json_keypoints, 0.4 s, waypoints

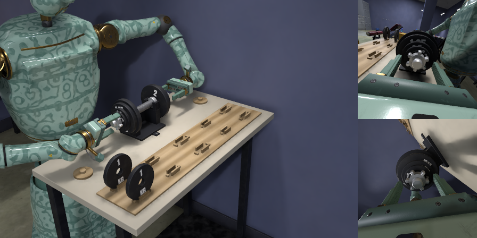R 371 57 89, -14 99 -1, -47 -7 -88, 80. L 324 365 90, 15 -99 -1, -99 -15 -1, 80. Base. Camera 1492 -661 809, -64 60 -48, 69 72 -2
{"right": {"points": [387.8, -61.5, 89.2, 394.2, 60.9, 132.3, 347.1, 53.6, 44.8]}, "left": {"points": [305.0, 483.2, 91.1, 274.4, 357.0, 89.4, 372.8, 372.4, 89.9]}, "base": [0.0, 0.0, 0.000]}

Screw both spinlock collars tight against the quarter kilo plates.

{"right": {"points": [393.8, -100.9, 88.8, 391.5, 20.0, 136.4, 362.2, 15.8, 41.3]}, "left": {"points": [298.8, 521.9, 90.7, 268.9, 395.7, 98.7, 365.5, 410.9, 80.1]}}
